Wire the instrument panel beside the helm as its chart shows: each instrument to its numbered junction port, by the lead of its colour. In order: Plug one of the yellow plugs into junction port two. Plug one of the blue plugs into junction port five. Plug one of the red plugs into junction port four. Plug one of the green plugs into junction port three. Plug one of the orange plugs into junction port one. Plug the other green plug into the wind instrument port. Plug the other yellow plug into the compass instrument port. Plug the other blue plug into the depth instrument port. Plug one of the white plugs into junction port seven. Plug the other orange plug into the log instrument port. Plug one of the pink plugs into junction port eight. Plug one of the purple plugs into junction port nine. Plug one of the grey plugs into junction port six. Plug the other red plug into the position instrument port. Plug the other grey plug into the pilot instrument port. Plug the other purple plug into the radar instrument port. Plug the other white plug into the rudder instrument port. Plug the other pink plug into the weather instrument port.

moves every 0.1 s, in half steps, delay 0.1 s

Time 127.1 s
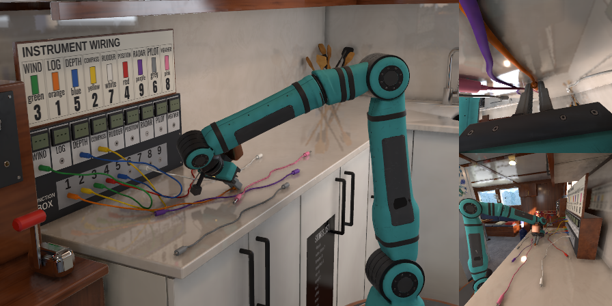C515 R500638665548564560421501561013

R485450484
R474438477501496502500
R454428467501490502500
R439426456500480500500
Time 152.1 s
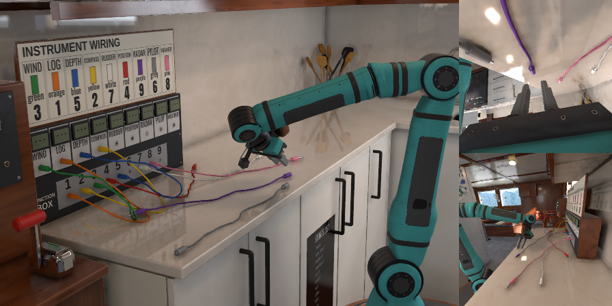C515 R536627687551564557425500566023

hold
R507514502500502500500
R514526509500504500500
R520544514500506500500
R522550515500506500500
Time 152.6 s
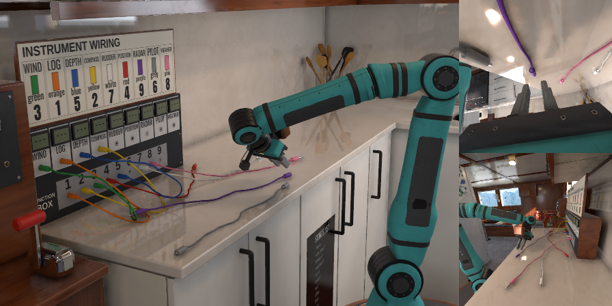C515 R537629689552564556426500567023

R519550512
R513538507
R508522503500502500500
hold
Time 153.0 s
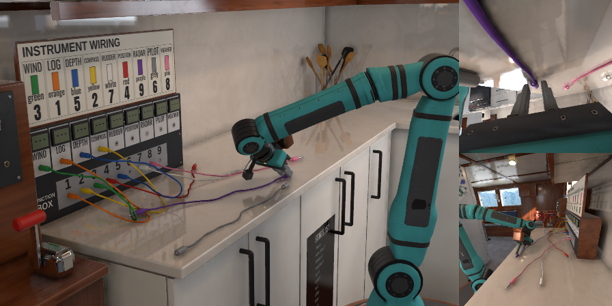C515 R540637691553564555428500569023

R503502497
R501500496500500500477
hold
hold
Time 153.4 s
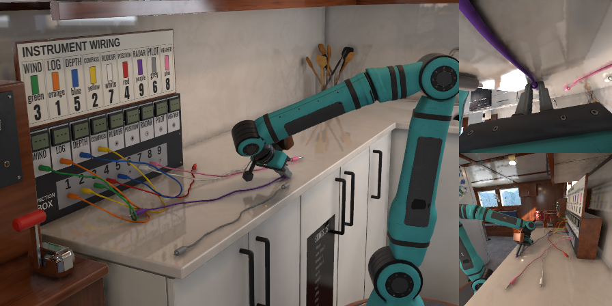C515 R540638691554564555428500570013

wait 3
R501484499
R503468500
R510450513
R519444531
